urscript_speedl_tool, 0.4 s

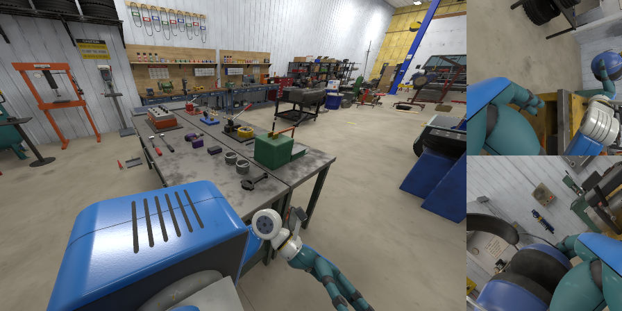R 572 363 -70, 88 0 47, 47 0 -88, 96, tips 15 -22 117, 21 114 116, 4 113 120. L 227 390 96, 26 -12 -96, -76 -64 -12, 96, tips 15 12 123, 21 -106 124, 4 -106 125. Base. Head 62 30. Camera 1541, 0 50 87, 100 0 0

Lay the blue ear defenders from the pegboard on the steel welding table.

speedl(in_tool([0.000, 0.000, 0.000, 0.00, 0.00, 0.00]), a=5) # right
rq_move(0) # right
set_thumb([0.000, 0.000, 0.000]) # right
set_index([0.000, 0.000, 0.000]) # right
set_middle([0.000, 0.000, 0.000]) # right
speedl(in_tool([0.000, 0.000, 0.000, 0.00, 0.00, 0.00]), a=5) # left
rq_move(0) # left
set_thumb([0.000, 0.000, 0.000]) # left
set_index([0.000, 0.000, 0.000]) # left
set_middle([0.000, 0.000, 0.000]) # left
set_base([0.006, -0.001, 0.010])
set_head([0.00, 0.00])
